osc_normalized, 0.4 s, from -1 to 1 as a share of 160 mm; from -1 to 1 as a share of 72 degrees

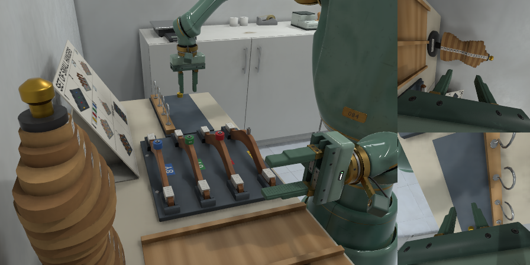R 277 -525 88, 0 0 -100, 94 -34 0, 36. L 540 78 189, 93 -36 0, 0 0 100, 52. Base. Camera 869 322 487, -53 -70 -49, -80 60 0

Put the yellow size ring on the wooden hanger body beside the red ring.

[-0.222, -0.574, -0.082, 0.000, 0.000, 0.000, 0.35, 0.000, 0.000, 0.000, 0.000, 0.000, 0.000, 0.05, 0.000, 0.000, 0.000]
